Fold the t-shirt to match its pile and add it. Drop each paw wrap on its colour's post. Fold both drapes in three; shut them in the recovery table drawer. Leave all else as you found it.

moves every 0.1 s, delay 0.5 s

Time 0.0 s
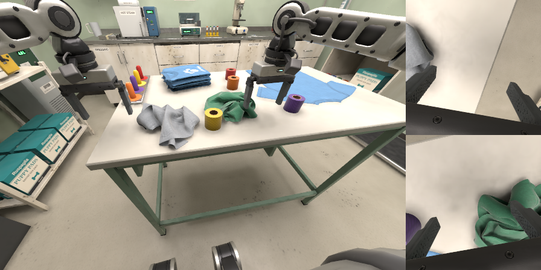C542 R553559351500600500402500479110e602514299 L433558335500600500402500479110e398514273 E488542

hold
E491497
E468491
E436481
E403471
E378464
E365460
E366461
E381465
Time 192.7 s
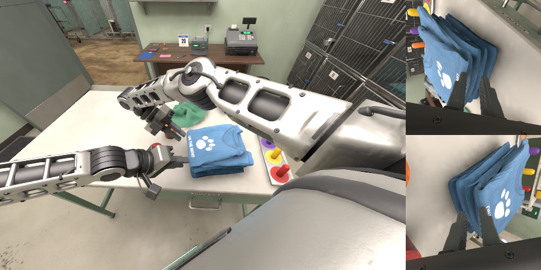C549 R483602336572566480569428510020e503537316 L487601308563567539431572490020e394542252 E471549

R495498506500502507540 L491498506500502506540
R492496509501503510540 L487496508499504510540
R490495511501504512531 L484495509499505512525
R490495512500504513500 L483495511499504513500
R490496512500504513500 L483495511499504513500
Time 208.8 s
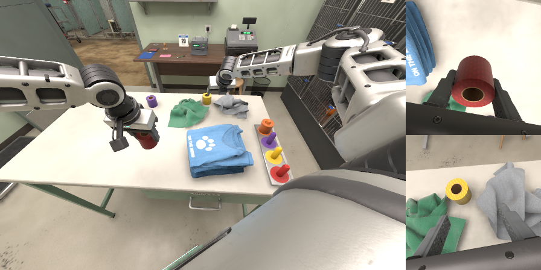C549 R519596406490578562599502515076e576527329 L458586322503597524401500512052e407508262 E471549

hold
R501500501500500500492
R501504503
R500509505
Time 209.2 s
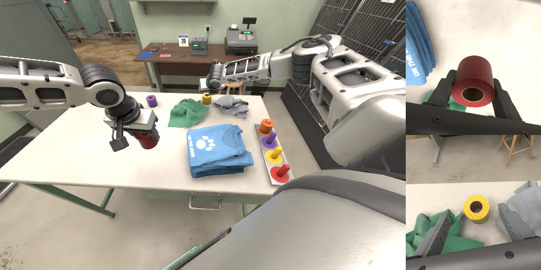C549 R510598415487570570598500518076e566531332 L458586322503597524401500512052e407508262 E471549

R499515507
R499518509
R499519511
R498519511
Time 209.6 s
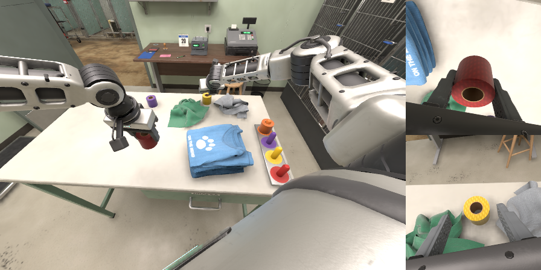C549 R510598415487570571598500517068e566531332 L458586322503597524401500512052e407508262 E471549

R499519510
R499518510
R499515508
R499510505
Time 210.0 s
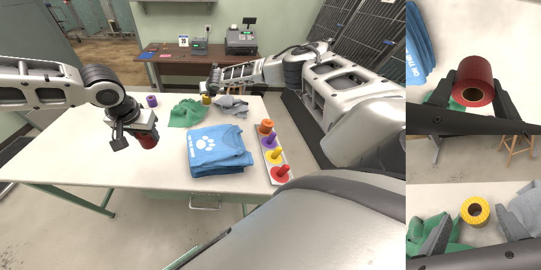C549 R510604418488570571598500517068e562535332 L458586322503597524401500512052e407508262 E471549

R499505502
R500501501
hold
hold
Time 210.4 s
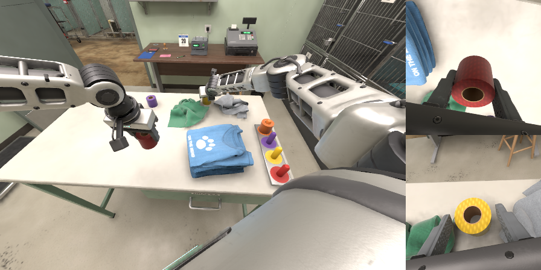C549 R509612423487570571598500517068e555541332 L458586322503597524401500512052e407508262 E471549

R500500500500500500496
hold
R500500500500500500496
hold
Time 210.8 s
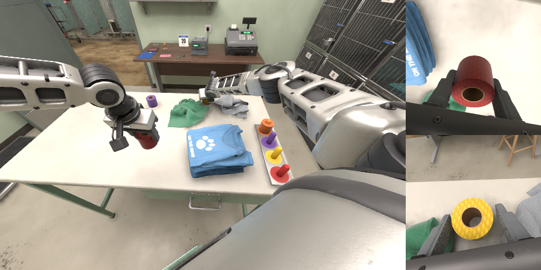C549 R509615424487570571598500517068e552544332 L458586322503597524401500512052e407508262 E471549

R500500500500500500496
hold
R500500500500500500496
hold
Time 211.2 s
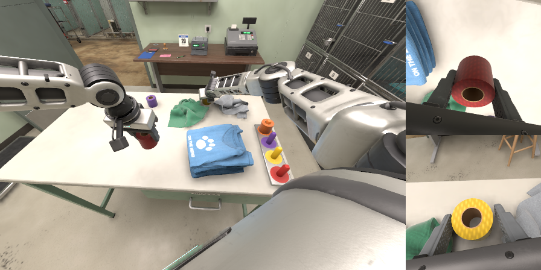C549 R509615424487570571598500517059e552544332 L458586322503597524401500512052e407508262 E471549

R500500500500500500496
hold
hold
hold
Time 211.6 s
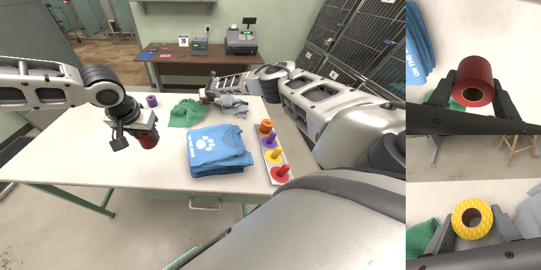C549 R509615424487570571598500517052e552544332 L458586322503597524401500512052e407508262 E471549

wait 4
R500489500
R500476500
R500466500
R500464499
R503469496500497500500e517477500
R506476491500495500500
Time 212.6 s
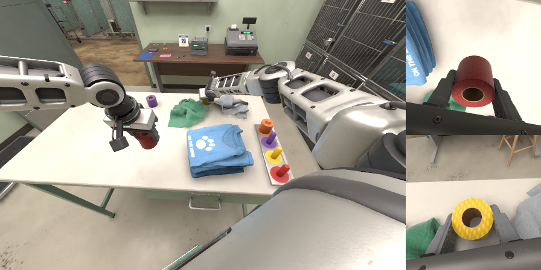C549 R509615424487570571598500517052e552544332 L458586322503597524401500512052e407508262 E471549

R512481483500494500500
R517483475500494500500
R522484468500493500500
R525486463499493500500
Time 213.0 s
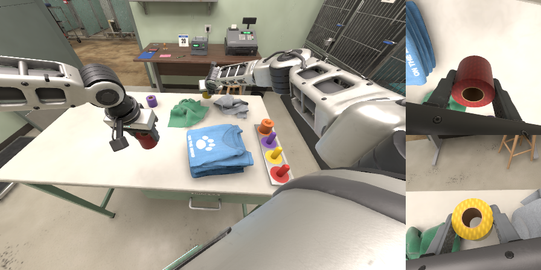C549 R509602424487570571598500517052e557537333 L458586322503597524401500512052e407508262 E471549

R527489460499493500500
R528491458500493500500
R529493458500493500500
R528495459500493500500
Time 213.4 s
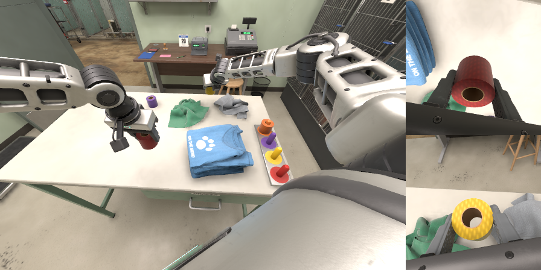C549 R514593417482569570597500525052e571529330 L458587322503597524401500512052e407508262 E471549

R525498461499493500500
R523501464499493500500
R523501465500493500500
R523501465500493500500
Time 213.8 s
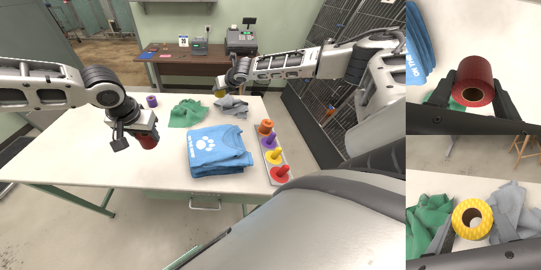C549 R525588400475569567594500535052e592527320 L458587322503597524401500512052e407508262 E471549

R523501464500492500500e523513457
R523501465500492500500e521514454
R522501464499493500500e517514453
R521500466499493500500
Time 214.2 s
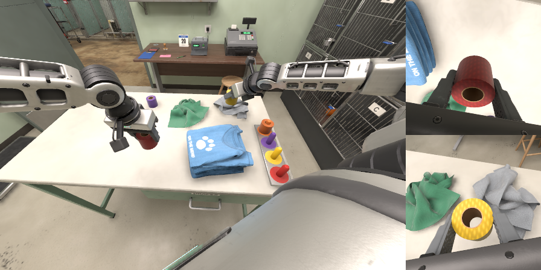C549 R536586383468570564589500545052e609530305 L458587322503597524401500512052e407508262 E471549

R515500476500494500500
R509501487
R505501492500498499500
R505501492e502491492
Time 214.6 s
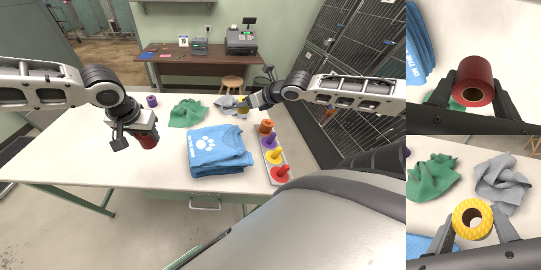C549 R546586367461569560584500555052e619535285 L458586322503597524401500512052e407508262 E471549

R506501492500498500500e502480495
R506500492e501473496 Le500500500
R507500492500499500500e499465499
R506500492500498500500e497460502
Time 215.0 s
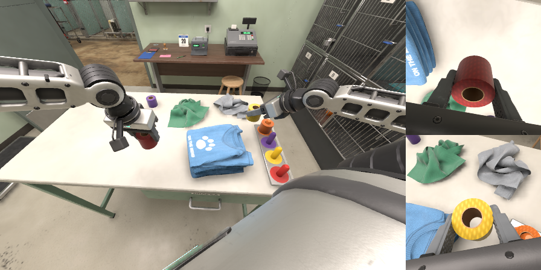C549 R553587356456569557579500561052e623537271 L458586322503597524401500512052e407508262 E471549

R505501492e494458506 L500500500
R506501492500499500500e490456509
R505501492500498500500e485454513
R504501492e482457516
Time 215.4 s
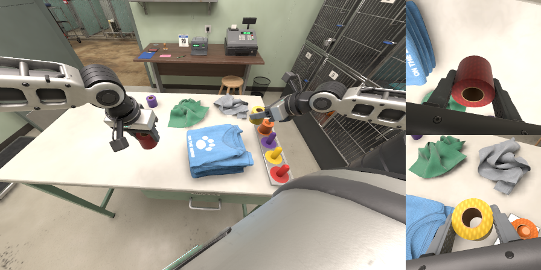C549 R555587353455570556578500563052e624530268 L458586322503597524401500512052e407508262 E471549

R505501492e481462517
R505501491500498500500e478465517
R504501492500497500500e479472516
R503502492e486482510
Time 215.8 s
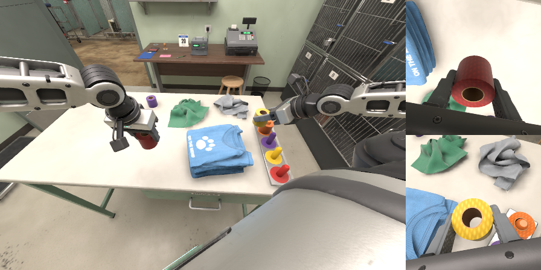C549 R558587349454569555576500565052e621512270 L458586322503597524401500512052e407508262 E471549

R505501492499498500500e491489504
R509501487500497500500e493489499
R516502477500495500500e492486495
R520504469500495500500e497490488
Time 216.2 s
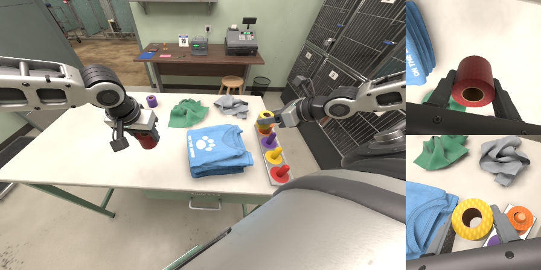C549 R560587346452569554575500566052e613494277 L458586322503597524401500512052e407508262 E471549

R522508467500496500500e505499482
R519511471e510506480
R514512479e510508484
R508509487e507507490
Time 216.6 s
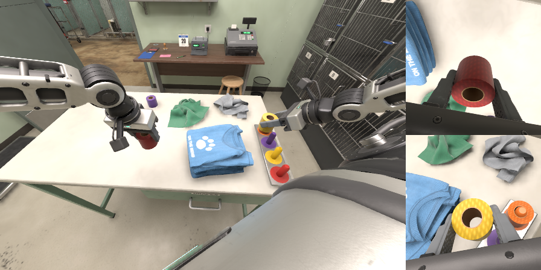C549 R562587342450570552572500570052e608488279 L458586322503597524401500512052e407508262 E471549

R504505495e503503496
Re501501499
R500500500
hold
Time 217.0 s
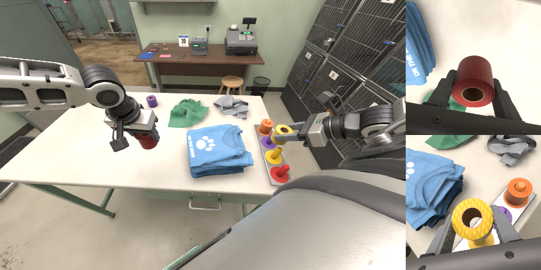C549 R571590328447569549568500573052e609487272 L458586322503597524401500512052e407508262 E471549

R500502500
R500506500
R500510500e509513497
R500514500e512518494
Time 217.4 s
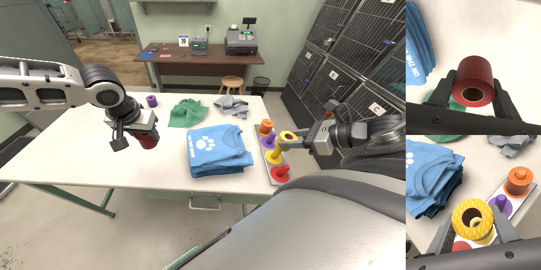C549 R573593325447569549568500573052e611489269 L458586322503597524401500512052e407508262 E471549

R499516500e513522494
R499517500e512522495
R500516500e510520495
R500512500e506515498
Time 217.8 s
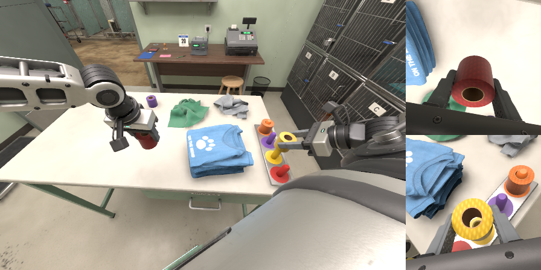C549 R573594325447569549568500573052e612490270 L458586322503597524401500512052e407508262 E471549

R500507500e504508497
hold
hold
hold
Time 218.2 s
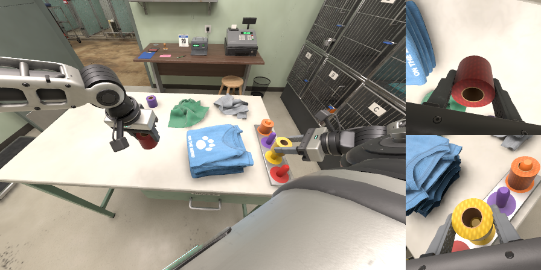C549 R573601325447569549568500573052e617499267 L458586322503597524401500512052e407508262 E471549

R500500500500500500516
hold
hold
hold
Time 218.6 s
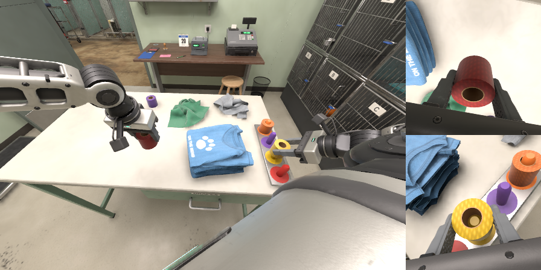C549 R573604325447569549568500573052e619504266 L458586322503597524401500512052e407508262 E471549

hold
hold
R500494500
R500488500
R500482500e494483493 L500500500
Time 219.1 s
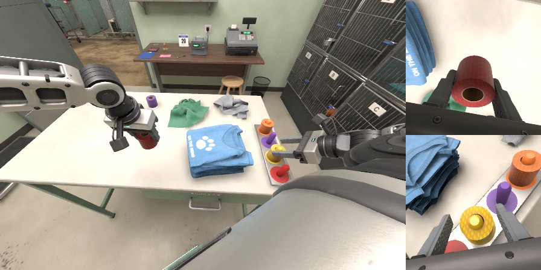C549 R573604325447569549568500573068e619503266 L458586322503597524401500512052e407508262 E471549

R500477500e491479492
R500475500
R499476500
R500481500
R500487500
